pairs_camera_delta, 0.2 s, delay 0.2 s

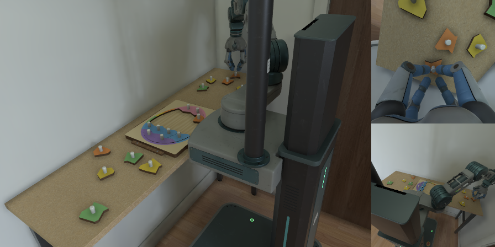R 257 -292 1579, 8 85 52, -54 -40 74, 24, tips 0 -21 157, 21 0 157, 0 22 157, -21 0 157. Base. Camera 1454, -8 -85 -52

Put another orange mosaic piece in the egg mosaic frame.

position x=+0 y=+9 z=+6 rotation rx=+0.2 ry=+0.0 rz=-0.1 grip=-1 index index_x=+0 index_y=+0 index_z=+0 middle middle_x=+0 middle_y=+0 middle_z=+0 ring ring_x=+0 ring_y=+0 ring_z=+0 | base forward=+0 left=+0 turn_left=+0.0
